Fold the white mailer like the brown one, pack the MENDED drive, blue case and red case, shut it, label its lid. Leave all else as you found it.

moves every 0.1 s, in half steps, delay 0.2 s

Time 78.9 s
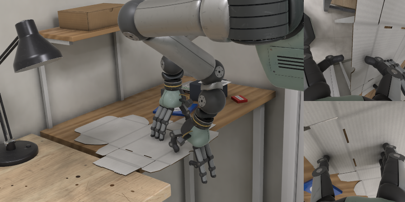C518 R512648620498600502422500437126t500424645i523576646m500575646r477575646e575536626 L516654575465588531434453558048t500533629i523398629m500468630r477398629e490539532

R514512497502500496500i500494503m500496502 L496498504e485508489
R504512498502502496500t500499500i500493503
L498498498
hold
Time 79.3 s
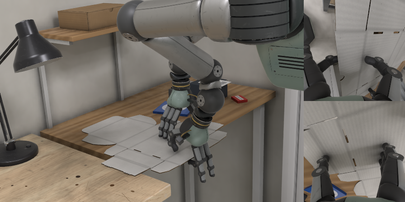C518 R517648618498600502422499438126t500424645i523575646m500575646r477574646e580535630 L515653576465588531434453558048t500533629i523398629m500468630r477398629e489540531

Ri500494502m500497501
hold
Rt500501501
L500500500
hold
Rm500498501 L500500500
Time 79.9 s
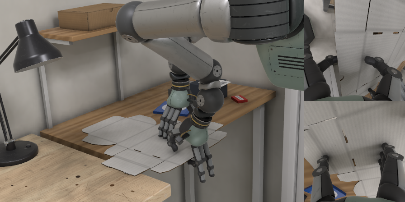C518 R517648618498600501422499438126t500423645i523574647m500573647r477573647e580535630 L515653576464588531434453558048t500533629i523398629m500468630r477398629e489540531

Rt500502500
Rr500500501
Rm500498500
R506512500504500496500 L498486498498500496500
R506514500t500502501r500499500 L498464498496500492500
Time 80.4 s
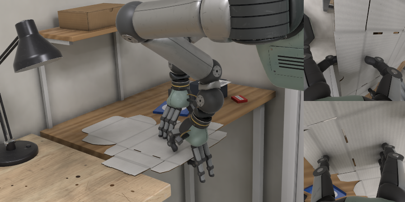C518 R517648618498600501422499438126t500424645i523574647m500574647r477574647e580535630 L514653576464588531434453559048t500533629i523398629m500468630r477398629e489540531

R506516498506500494500i500493502m500498501 L492448502491498488500
L485446511487498487500
Rt500502501r500499500 L475452519485500485500
L467462528485500485500m500506497
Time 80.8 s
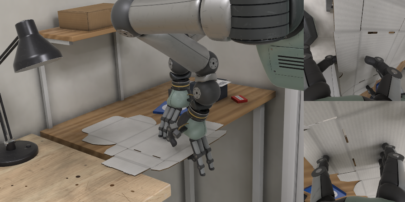C518 R517648618498600502422500437126t500424645i523575646m500574646r477574647e580535630 L514648576469591528431458560051t500533629i523398629m500465632r477398629e486535528

Ri500492503r500499500 L460472536487500485500m500508497
L456484540487500485500m500510496
L452500542487500485500m500511496
Rt500503501i500491503 L452518542487498485500m500512496
